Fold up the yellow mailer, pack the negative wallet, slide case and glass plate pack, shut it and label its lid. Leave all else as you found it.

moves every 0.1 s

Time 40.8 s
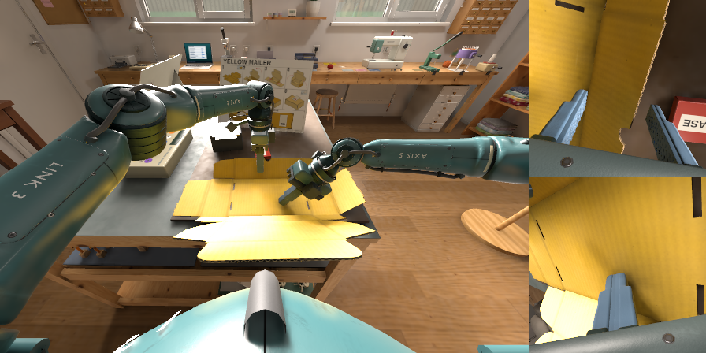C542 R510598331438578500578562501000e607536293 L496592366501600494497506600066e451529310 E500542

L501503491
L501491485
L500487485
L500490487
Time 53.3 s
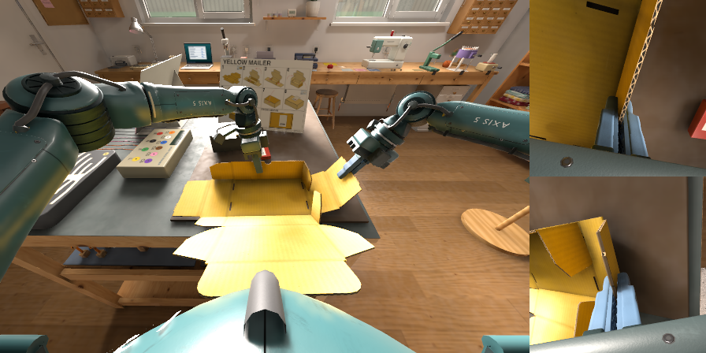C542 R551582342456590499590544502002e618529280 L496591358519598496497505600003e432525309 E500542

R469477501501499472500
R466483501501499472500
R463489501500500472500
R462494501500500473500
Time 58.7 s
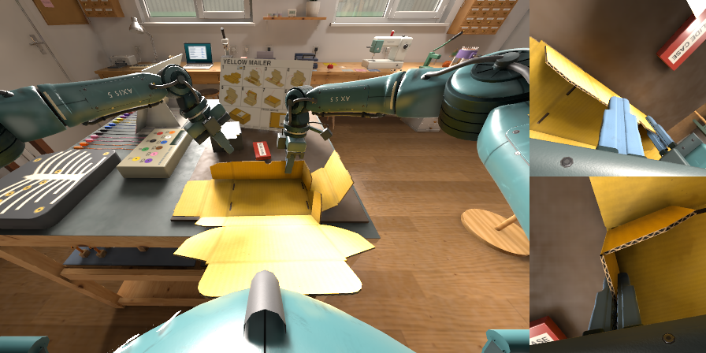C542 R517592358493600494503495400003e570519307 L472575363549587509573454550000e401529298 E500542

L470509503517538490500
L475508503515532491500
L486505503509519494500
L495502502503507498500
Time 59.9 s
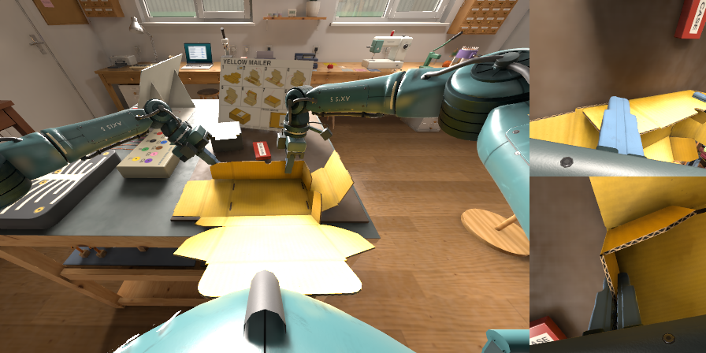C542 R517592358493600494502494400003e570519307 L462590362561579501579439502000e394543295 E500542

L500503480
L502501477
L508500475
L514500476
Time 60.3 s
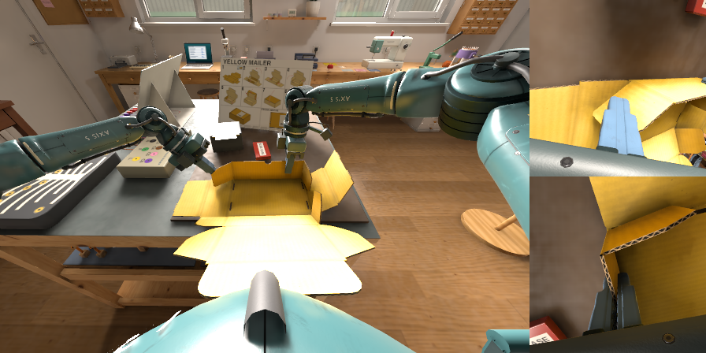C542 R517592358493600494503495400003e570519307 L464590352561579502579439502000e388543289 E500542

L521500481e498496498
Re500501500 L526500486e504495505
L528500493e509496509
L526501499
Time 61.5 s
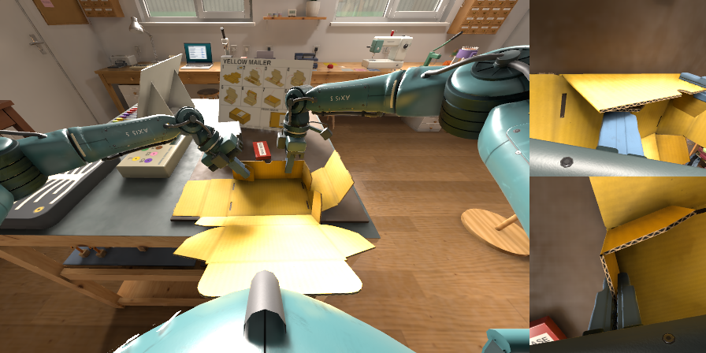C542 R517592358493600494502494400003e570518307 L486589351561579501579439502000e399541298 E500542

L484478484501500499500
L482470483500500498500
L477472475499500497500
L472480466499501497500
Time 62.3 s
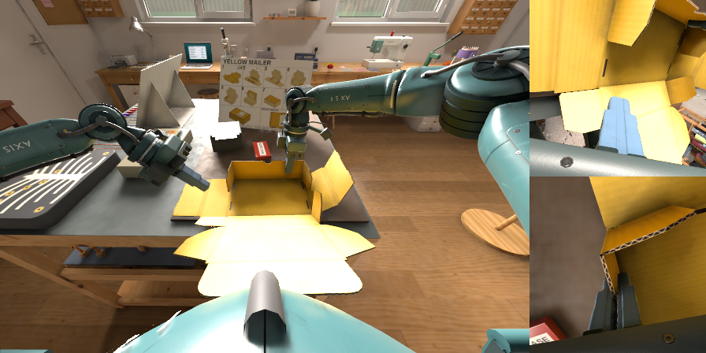C542 R517592358493600494502495400003e570518307 L463577323567574502574433502000e373539269 E500542

L470527462499501497500
L476534467499501497500
L491538479499501498500
L506537491499500498500
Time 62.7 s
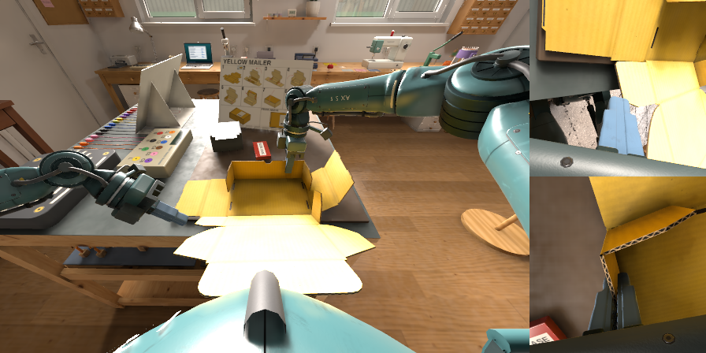C542 R517592358493600495502495400003e570518307 L453591309570571502571430501000e367542252 E500542

L519523499e504503515
L525508502500500500500
L521498507
L512493512
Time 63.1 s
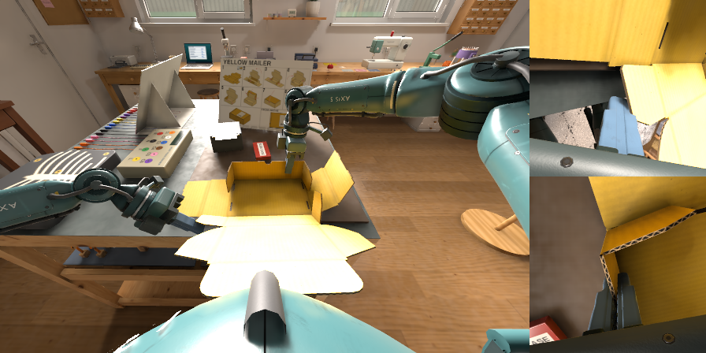C542 R517592358493600495503495400003e570518307 L462596309571571501571429501000e369544259 E500542

R499510500500500500500 L507488519
L507485523
L510484525
L515485522
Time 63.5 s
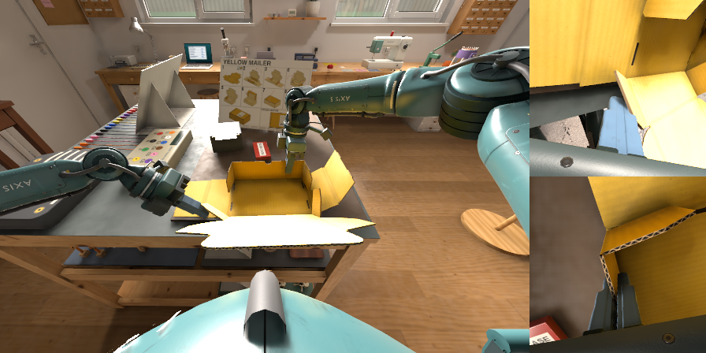C542 R517592358493600495503495400003e570518307 L465590317571571501571429501000e372543266 E500542

L522487518
L527491512
L528496505
L527501500e512495519
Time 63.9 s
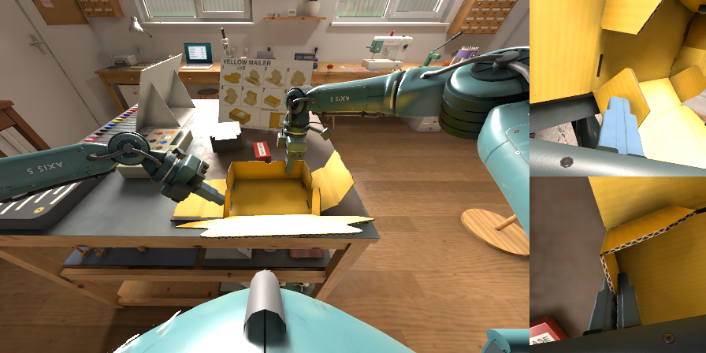C542 R517592358493600495503495400003e570518307 L475586322571571501571429501000e377542276 E500542

L526507496
L524511494
L519514493
L513514494
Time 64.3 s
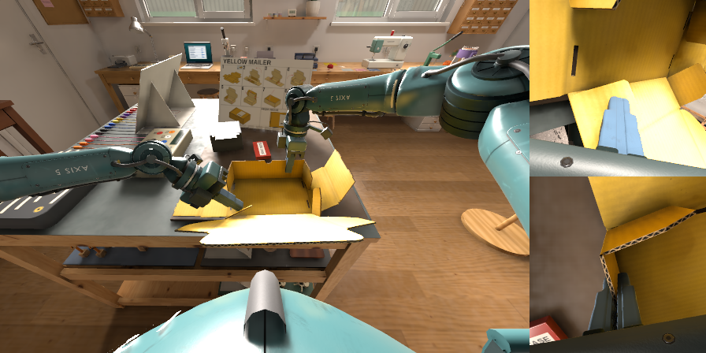C542 R517592358493600495503495400003e570518307 L485589319571571501571429501000e382541282 E500542

L508513495
L504508496
L498495500
L490482506
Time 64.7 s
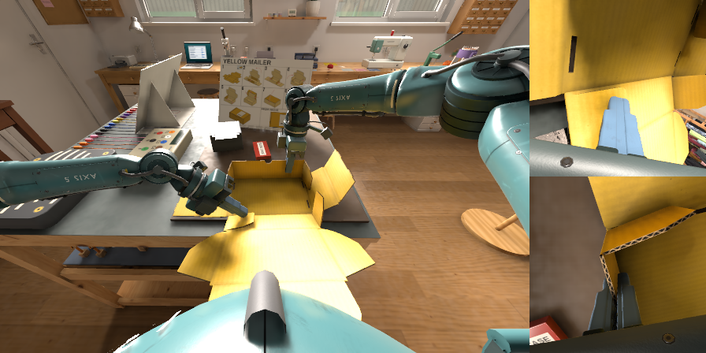C542 R517592358493600495503495400003e570518307 L487591318571571501571429502000e382542283 E500542

L481476508
L475477510
L474476514
L477475517499498501540
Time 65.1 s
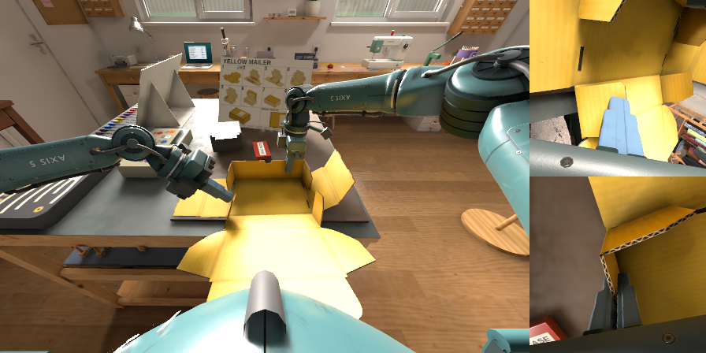C542 R517592358493600495503495400003e570518307 L477580322571571501571429501000e378539277 E500542

L486482510493487503540
L496492501486475506540
L501495496482466508540
L501494495480462509540e505476504
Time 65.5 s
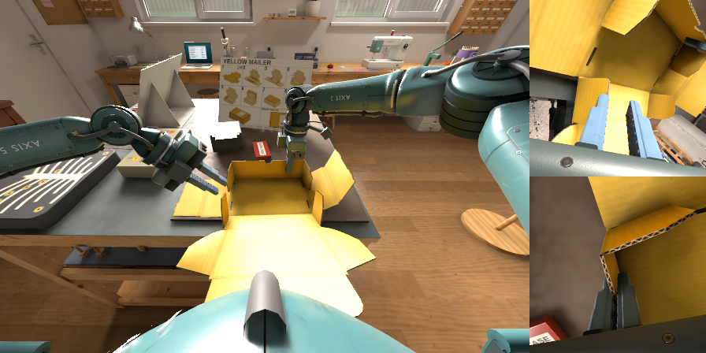C542 R517592358493600495503495400003e570518307 L474574323563577510569438537025e377534276 E500542

L501494494479460509540
L501494494478459509540
L501495494478459509540
L501495495479461509540
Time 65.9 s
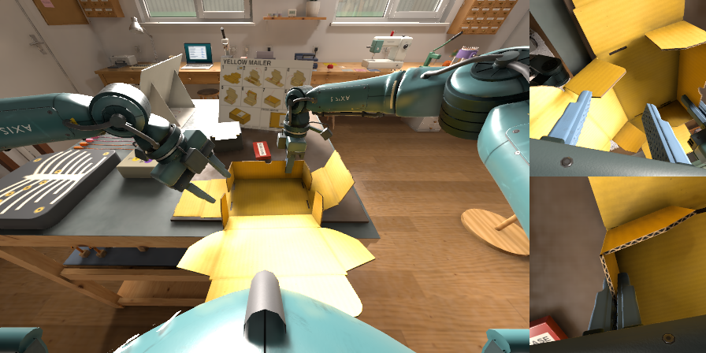C542 R517592358493600495503495400003e570518307 L474572320543589516537467587061e383523281 E500542

L500495496481464509533e520476514
L500495496483469507500e519478511
L501498497490482504500
hold
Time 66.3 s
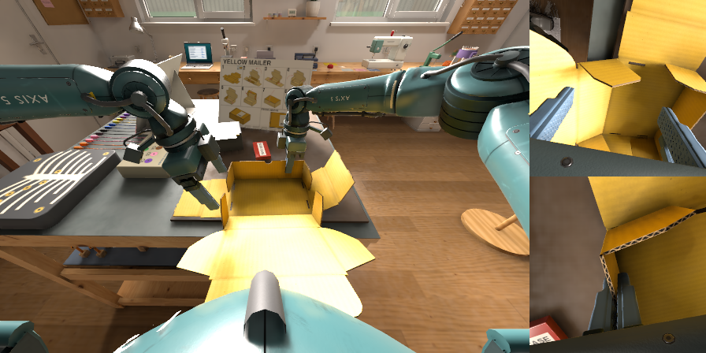C542 R517592358493600495503495400003e570518307 L475570318528596509499491600094e390515285 E500542

L500501501499499500500
hold
L500502501
L501510500
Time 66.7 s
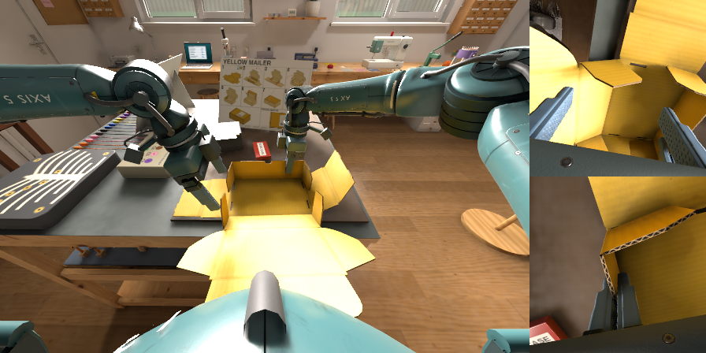C542 R517592358493600495503495400003e570518307 L475570318528596509498491600094e390515286 E500542

L501519499
L502525499
L501527502
L500523508
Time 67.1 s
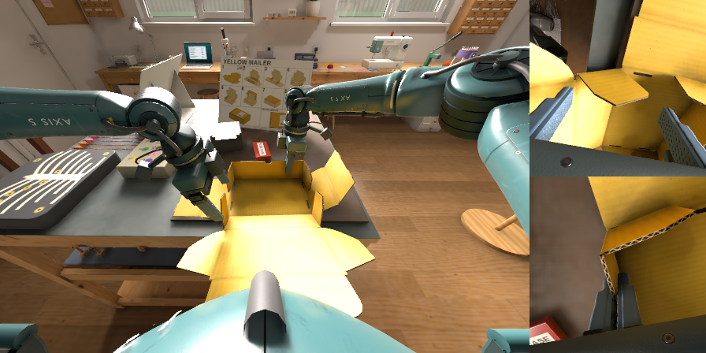C542 R517592358493600495503495400003e570518307 L475580317528596509498492600094e390519287 E500542

L500516513
L500506514500500502500
L499498512500499505500
L500496512501499505500
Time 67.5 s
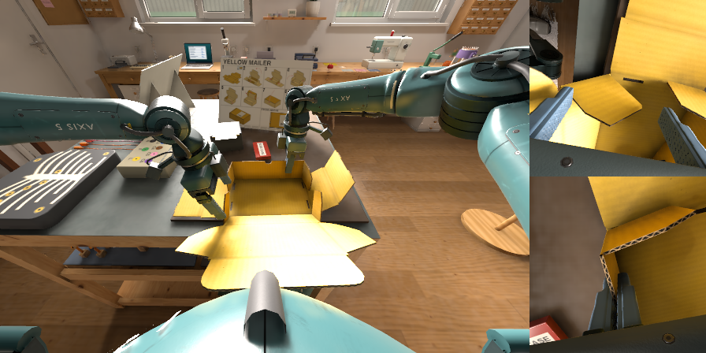C542 R517592358493600495503495400003e570518307 L475583322525597508497492600095e393520290 E500542

L500496512501499505500
L500497513500499506500
L500498513500500506500
L500499513501500506500
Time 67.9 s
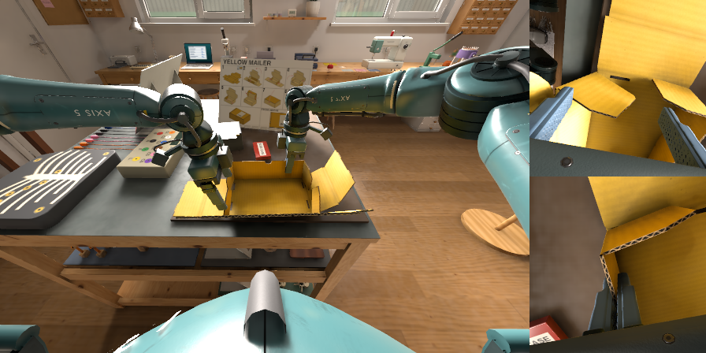C542 R517592358493600495503495400003e570518307 L475581327517598508498492600095e398517293 E500542

L500500513501499505500
L500502513500499505500
L500503513500499506500
L501503513501499506500
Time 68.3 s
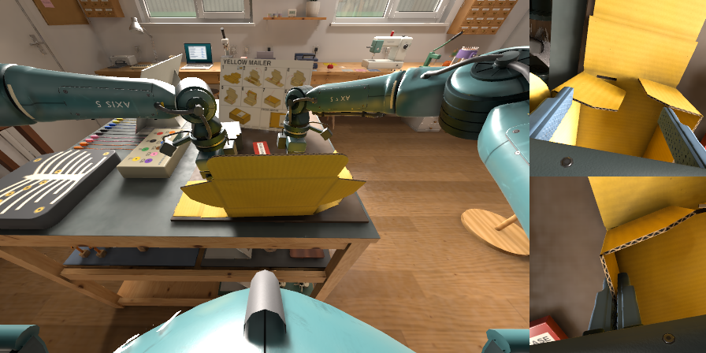C542 R517592358493600495503495400002e570518307 L475580332509599508497492600095e403516297 E500542

L501504513501500505500
L500506513501500505500
L500507512500499505500
L501509510496499503500
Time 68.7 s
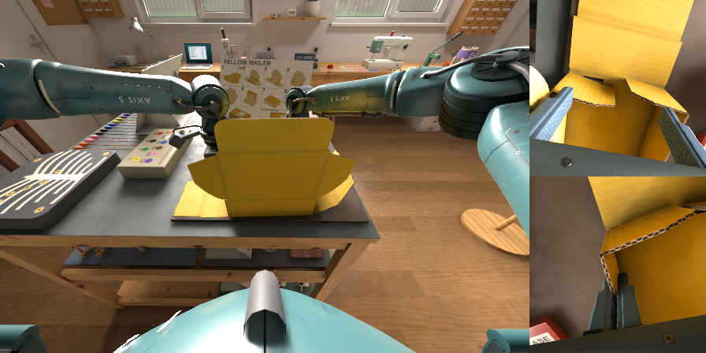C542 R517592358493600495503495400002e570518307 L475581337501600507498493600095e409515300 E500542

L502511508492500501500
L502509505
L501508504499499499500
hold
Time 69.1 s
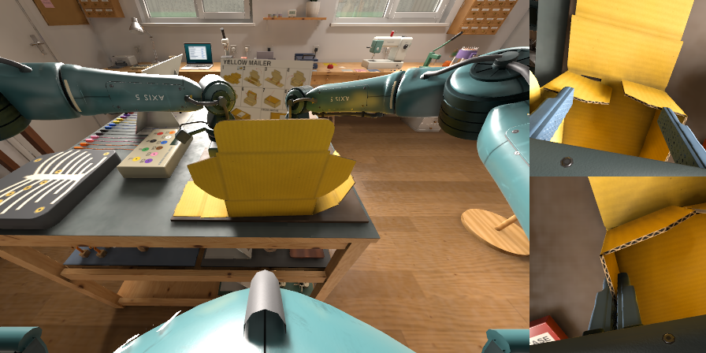C542 R517592358493600495503495400002e570518308 L476582339500600500498500600094e412517302 E500542

L500508502
L500508502500500500500
L500508502500500500471
L501508501
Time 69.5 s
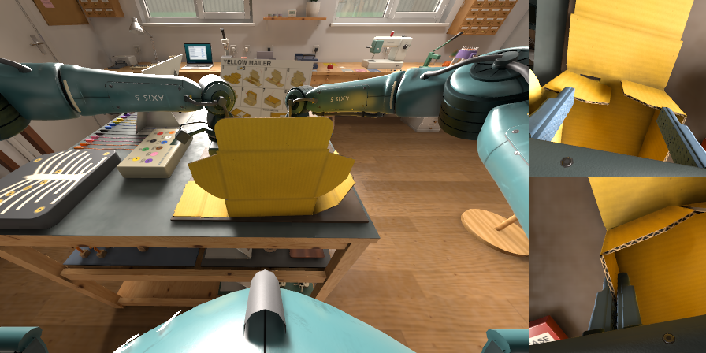C542 R517592358493600495503495400002e570518307 L476582339501600501497499600088e412517302 E500542

hold
L502507497
hold
L502508497
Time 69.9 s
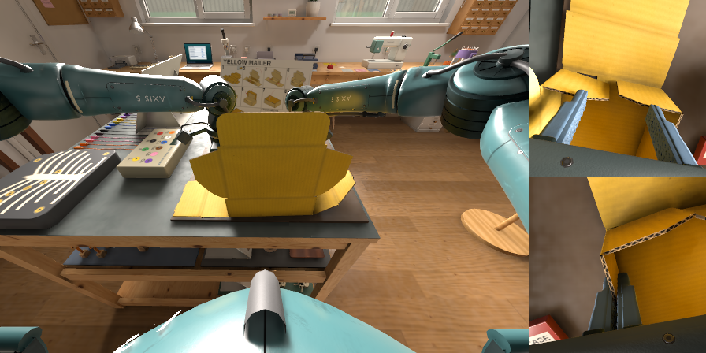C542 R517592358493600496503496400002e570518307 L477582340500600503497497600066e412517302 E500542

L502510497
hold
hold
R499505501498500500515
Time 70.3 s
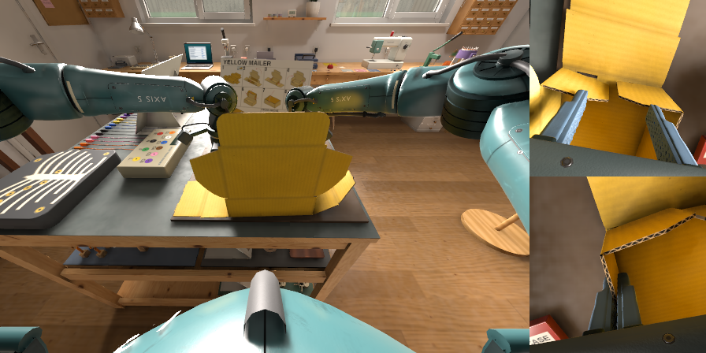C542 R517592358493600496503496400002e571518307 L477582340500600503497497600065e413517302 E500542

R499498501 L500511497
R499485501 L500513497
R500472501 L500514498
R500469502
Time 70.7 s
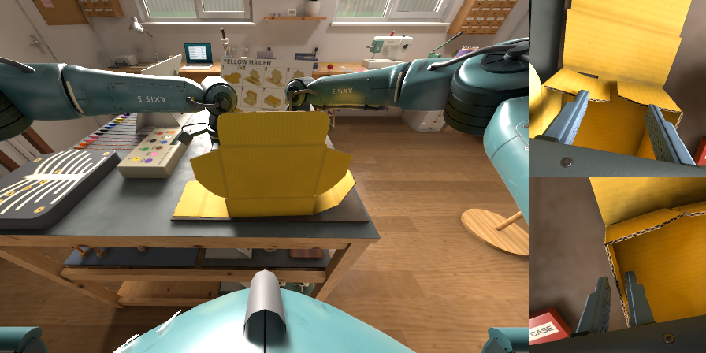C542 R517586358493600495503495400017e570515306 L477583339500600502497498600063e413517302 E500542

R500470501501498501482 L500515498
R502473493506487505500 L500516498
R505477483512474511500
R505478477516466515500
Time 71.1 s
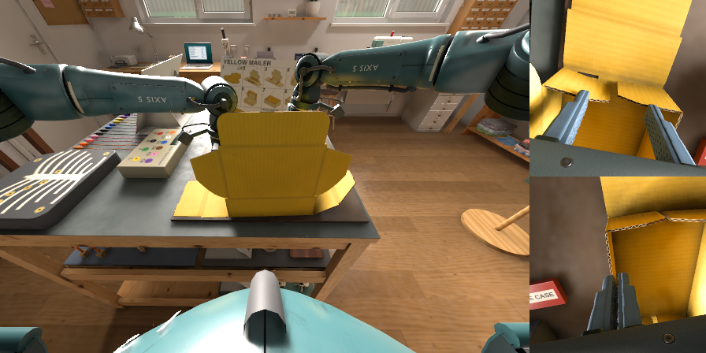C542 R518574354485599502523506403000e580509301 L477583339500600502497498600062e413517302 E500542

R505475474518462516500
R506473472519460517500
R506473471519458518500
R506475468520456518500
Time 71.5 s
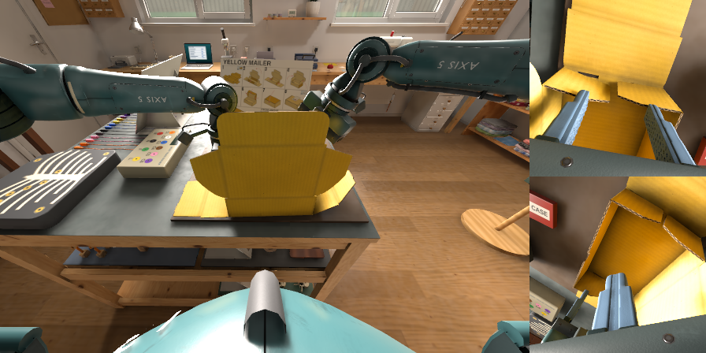C542 R520562342455589512566542438000e605513289 L477583339500600502497498600062e413517302 E500542

R506478466520456518500
R505485463518461516500e531527475
R504492461514467514500e524521477
R502498461508480508500
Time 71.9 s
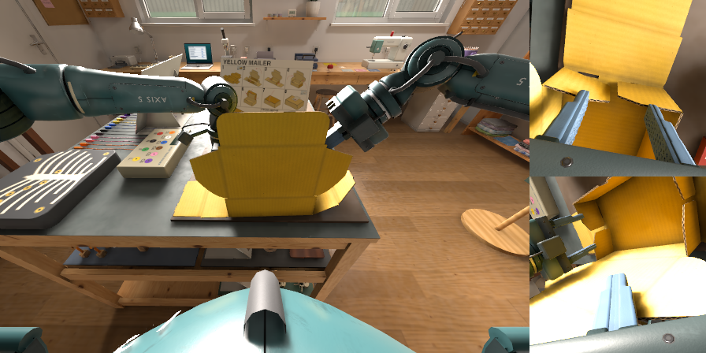C542 R523554325431572501572569497000e619525278 L477583339500600502497498600062e413517302 E500542

R501503463
R500504465499499501500
R500503470
R500502482
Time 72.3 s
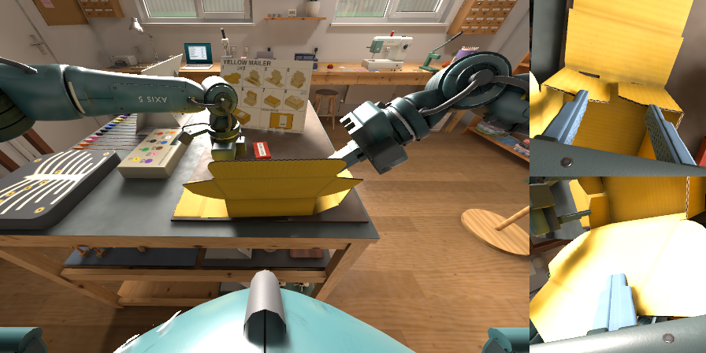C542 R523555309429570499570571503000e625527269 L477583339501600501497499600063e413517302 E500542

R501501497499499500540
R505500520499500500540
R511500540499500499540
R522501549499500499540 L499516499
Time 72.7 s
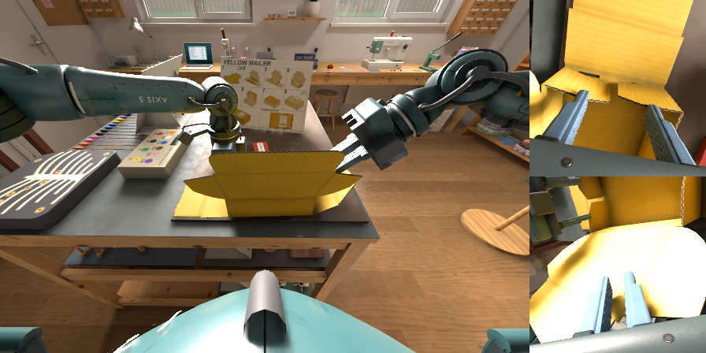C542 R526554316429571499570571503019e624528272 L477583339501600501497499600062e413517302 E500542

R534502548499500500540
R548505538499500500536
R559509527e508505487
R564511522
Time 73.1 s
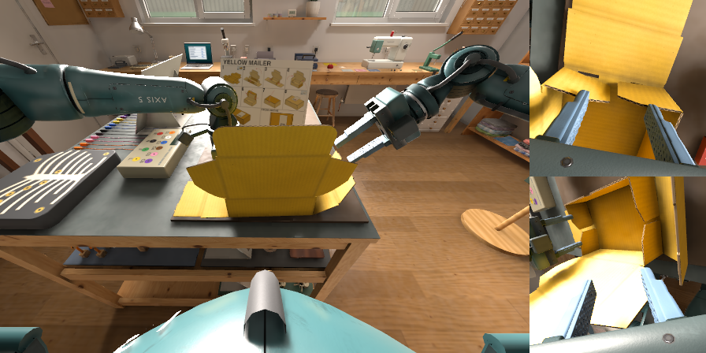C542 R545556332429570498570571502055e624530271 L477583339501600502497498600062e413517302 E500542

R561515519
R548531516
R533546514
R519552511
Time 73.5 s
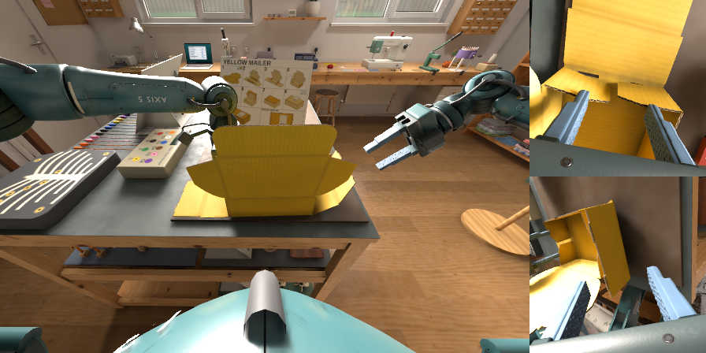C542 R567568339429570498570571502064e626535268 L477583339501600502497498600062e413517302 E500542

R510548508
R504530504
hold
hold
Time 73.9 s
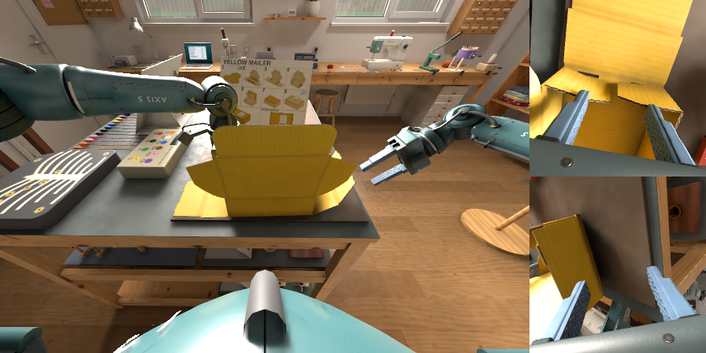C542 R569581341429570498570571502064e626539269 L477583339501600502497498600062e413517302 E500542

hold
R486505502500500505500
R472509503500500510500
R467510502499500512500
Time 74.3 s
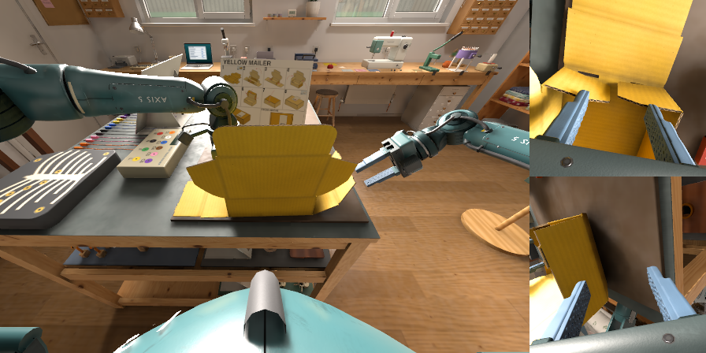C542 R564583341424565498565576502064e626541270 L477583339501600502497498600062e413517302 E500542

R468508502499499512500e496506507
R472503502500500511500
R475498503500500510500
R471498504500500507500
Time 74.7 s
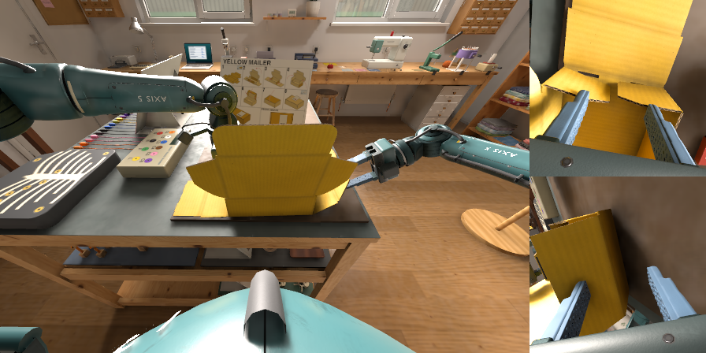C542 R551584341414551497551586502064e624543273 L477582339501600502497498600062e413517302 E500542

R466500505499500502500
R464498506500500494500
R465496508500500487500
R469495508500501483500
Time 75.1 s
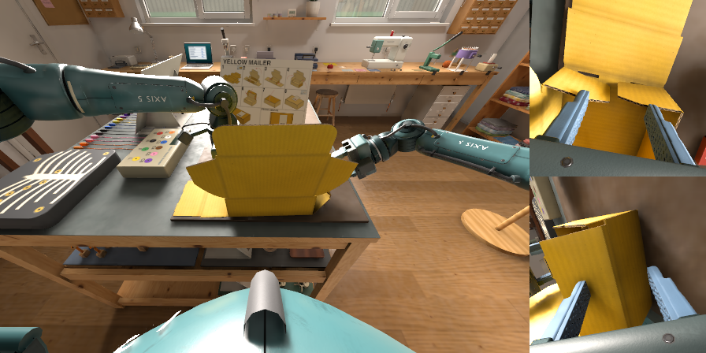C542 R536582343418557497557582502064e619541281 L477582339501600502497498600062e413517302 E500542

R474496508501501482492
R481500508501500480500
R486505508500500478500e475471522
R490507508500501478500
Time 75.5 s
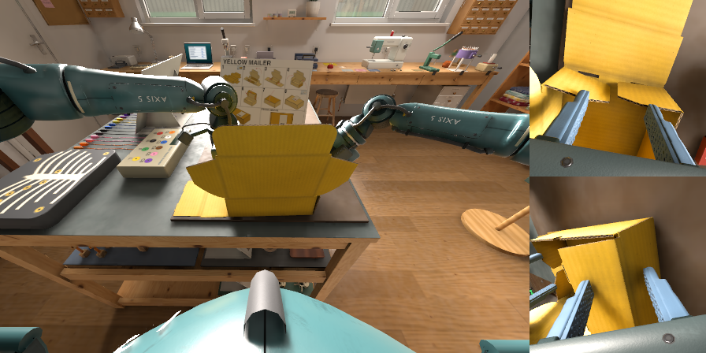C542 R527582346439579498579561503056e610530290 L477583339501600502497498600062e413517302 E500542

R491508507501501477494
R494511504500500473500
R497513503501500470491
R500516505506501471500
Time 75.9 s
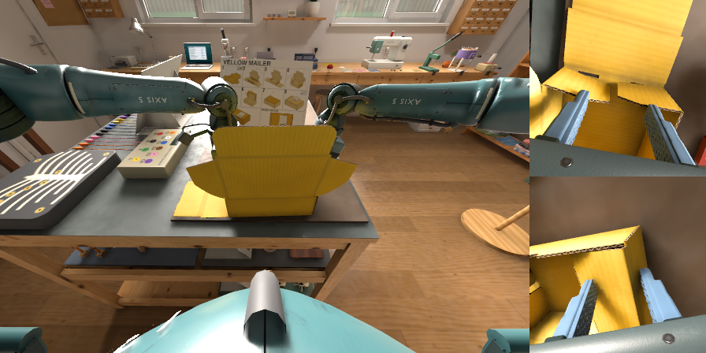C542 R525585347475597499597525503045e595519299 L477583340501600502497498600062e413517302 E500542

R500518507512501475493
R501517510519501485500
R500513511526501496490e500484493
R502509511529500501500e508487490
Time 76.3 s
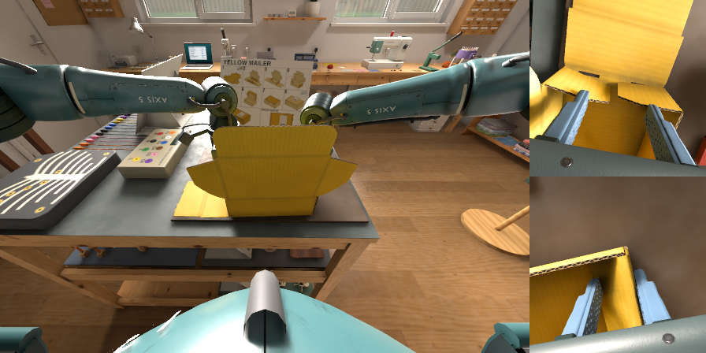C542 R527590351501596527600498502032e587510299 L477583339501600501497499600062e413517302 E500542

R501507510528499502476e514503494 L499516499498500500503
R502505506517499502500 L499514499
R503504503 L499512499
R503504502 L498511499
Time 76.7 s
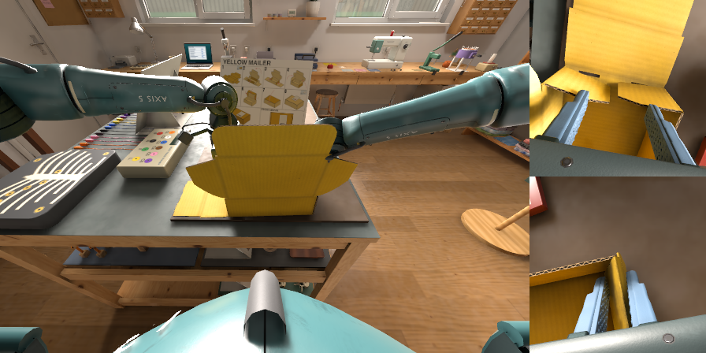C542 R528590353498586552600500504019e592510297 L477582339501600501497499600063e413517302 E500542

R504503502 L498509499
R504501502
R504499502
R504497502
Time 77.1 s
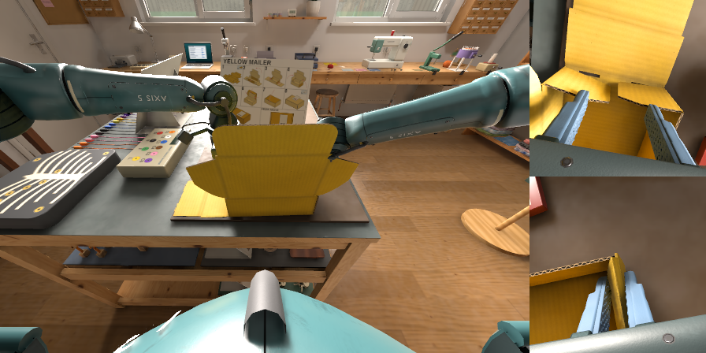C542 R529589353497586552600501504016e593510296 L477582339501600501497499600063e413517302 E500542

R503497502
hold
hold
hold
